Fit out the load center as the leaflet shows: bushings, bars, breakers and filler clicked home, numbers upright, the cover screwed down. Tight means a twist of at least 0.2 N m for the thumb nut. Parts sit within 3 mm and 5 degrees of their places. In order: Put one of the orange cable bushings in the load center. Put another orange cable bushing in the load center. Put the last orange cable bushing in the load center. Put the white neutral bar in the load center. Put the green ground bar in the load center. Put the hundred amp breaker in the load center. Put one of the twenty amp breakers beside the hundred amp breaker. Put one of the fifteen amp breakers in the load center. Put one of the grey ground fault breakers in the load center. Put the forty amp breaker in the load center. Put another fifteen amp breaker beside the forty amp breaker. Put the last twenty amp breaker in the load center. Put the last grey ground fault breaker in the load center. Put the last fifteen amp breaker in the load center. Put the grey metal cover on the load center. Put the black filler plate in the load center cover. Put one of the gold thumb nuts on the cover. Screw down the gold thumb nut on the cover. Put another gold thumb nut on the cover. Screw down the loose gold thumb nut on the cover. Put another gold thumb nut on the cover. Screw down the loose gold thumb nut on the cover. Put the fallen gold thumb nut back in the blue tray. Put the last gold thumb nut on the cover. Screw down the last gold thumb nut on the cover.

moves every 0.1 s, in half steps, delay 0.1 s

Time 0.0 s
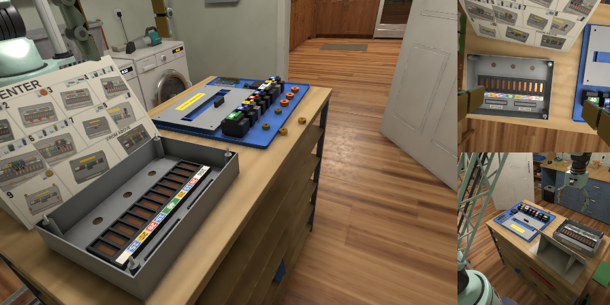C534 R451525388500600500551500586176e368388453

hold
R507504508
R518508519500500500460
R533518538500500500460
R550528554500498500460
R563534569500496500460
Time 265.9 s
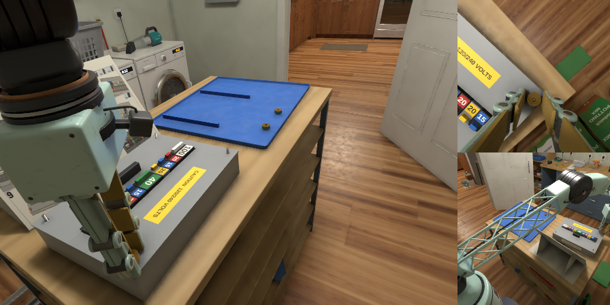C534 R455582312500600501522501402035e385458398

R500498500500416500500
R500498500500416500500
R500500500500418500500
R500500500500418500500
R500500500500418500500
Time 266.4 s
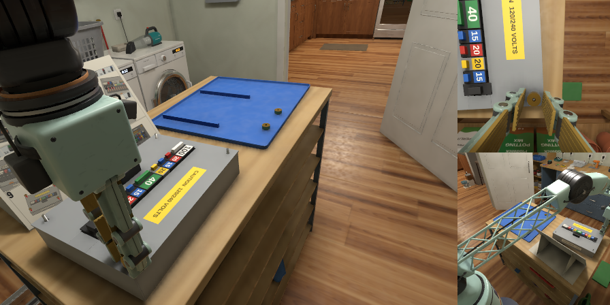C534 R455582312500600500583500444035e384458398

R500500500500440500500
R500500500500472500500
hold
hold
R500500500500502500465
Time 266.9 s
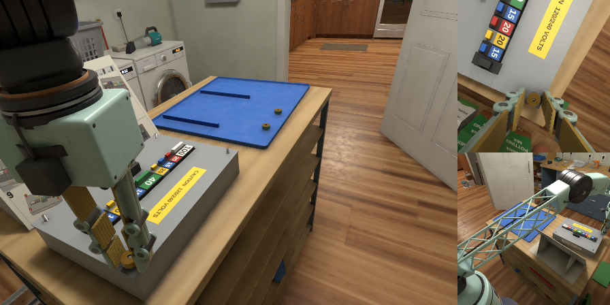C534 R455582312500600500599500483035e385458398

hold
hold
hold
hold
hold
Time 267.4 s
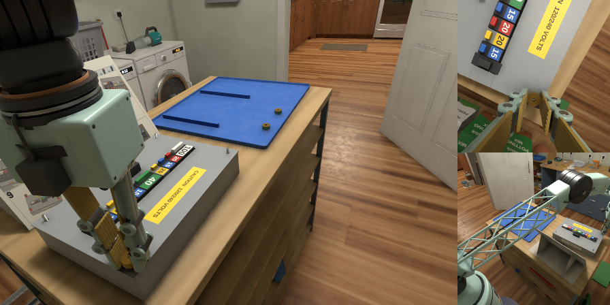C534 R455582312500600500598500482024e385458398

hold
R500500500500520500500
R500500500500548500500
R500500500500568500500
R500500500500572500500
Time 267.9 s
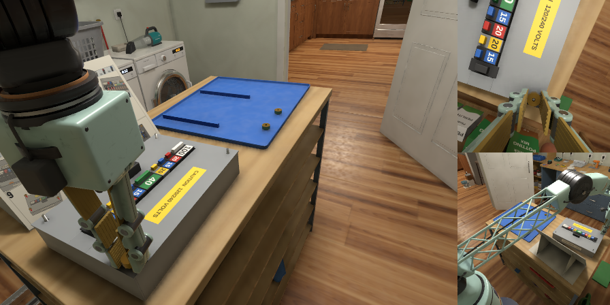C534 R455582312500600500594500467024e385458398

R500500500500574500500
R500500500500574500500
R500500500500572500500
R500500500502570501500
R500500500502552501500
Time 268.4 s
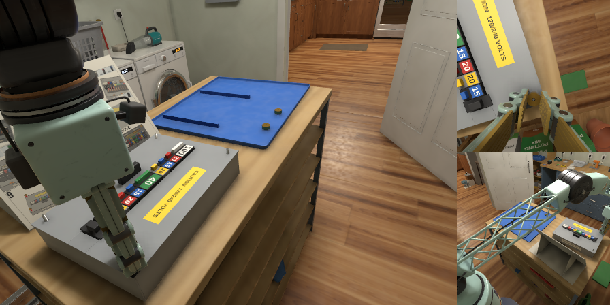C534 R455582312501600500555500416024e385458398

R500500500500524500500
hold
hold
R500500500500528500500
R500500500502556501500
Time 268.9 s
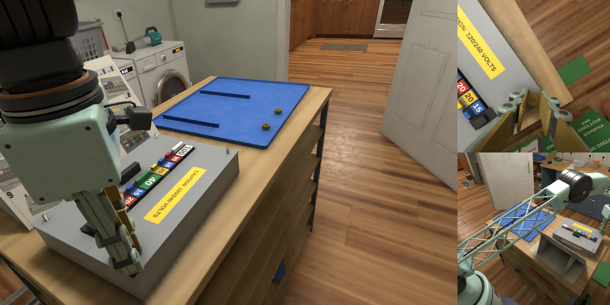C534 R455582312501600500534500406024e385458398

R500500500502570501500
R500500500502570501500
R499500502502570501500
R499500502502570501500
R499500502502570501500
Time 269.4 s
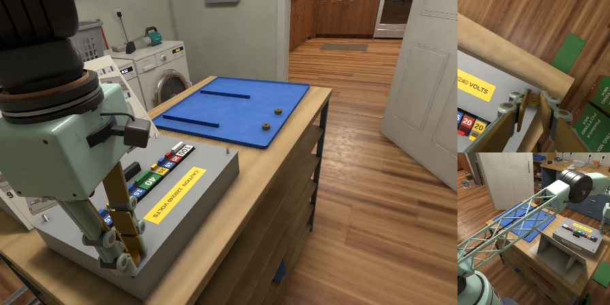C534 R455582312500600500478500402024e385458398

R499500502502566501500
R499500502502542501500
hold
R499500502503502499500
hold
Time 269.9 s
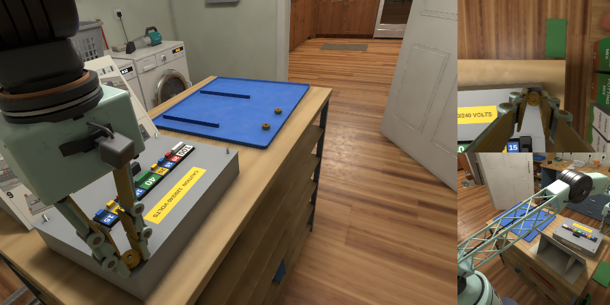C534 R455582312500600500438500421024e385458398

hold
R499500502500498500511
hold
hold
R500498500503500499500
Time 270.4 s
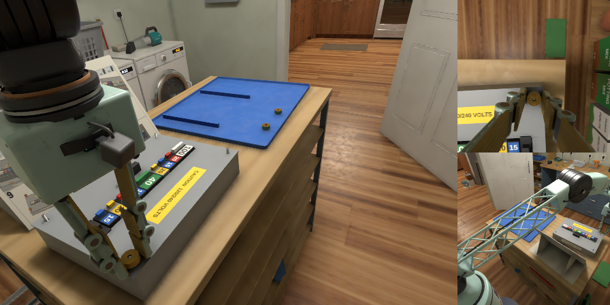C534 R455582312500600500438500421035e385457398

R500498500503494499500
R500500500500466500500
R500500500500436500500
R500500500500418500500
R501500498500416500500
